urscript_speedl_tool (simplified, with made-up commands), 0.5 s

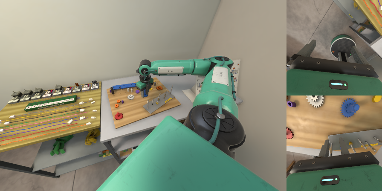R 13 470 496, 0 100 0, 75 0 66, 30. L -553 319 39, 0 100 0, 70 0 72, 110. Base. Head -46 44. Camera 586, 0 70 72, 100 0 0

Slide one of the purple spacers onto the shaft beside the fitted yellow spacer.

right: speedl(in_tool([0.152, -0.153, 0.040, 0.01, -0.01, -0.04]), a=5)
right: rq_move(185)
left: speedl(in_tool([-0.001, 0.000, 0.000, 0.00, 0.00, 0.00]), a=5)
left: rq_move(0)
set_base([0.000, 0.000, 0.000])
set_head([0.00, 0.00])
